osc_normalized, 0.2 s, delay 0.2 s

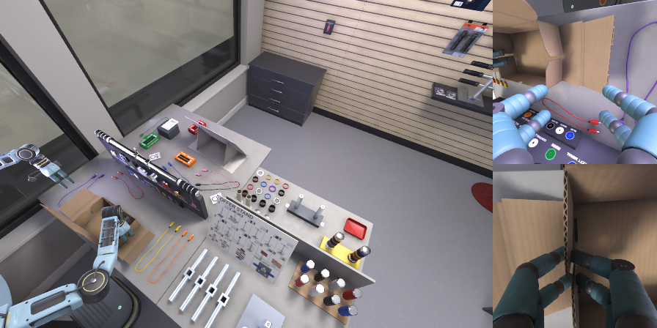R 470 -128 818, -18 0 -98, 1 100 0, 0, tips 19 -12 131, 19 0 121, -19 6 125, -19 -7 126. L 492 277 963, 1 -46 -89, -1 89 -46, 64, tips 19 40 124, 19 -40 124, -19 -40 123, -19 40 124. Base. Camera 481 -839 1930, 53 31 -79, 53 -85 3

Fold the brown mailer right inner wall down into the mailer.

[0.000, 0.000, 0.000, 0.000, 0.000, 0.000, 1.00, 0.000, 0.000, 0.000, 0.000, 0.000, 0.000, 0.000, 0.000, 0.000, 0.000, 0.000, 0.000, 0.000, -0.005, -0.003, 0.000, 0.000, 0.000, -0.15, 0.000, 0.000, 0.000, 0.000, 0.000, 0.000, 0.000, 0.000, 0.000, 0.000, 0.000, 0.000, 0.000, 0.000, 0.000]
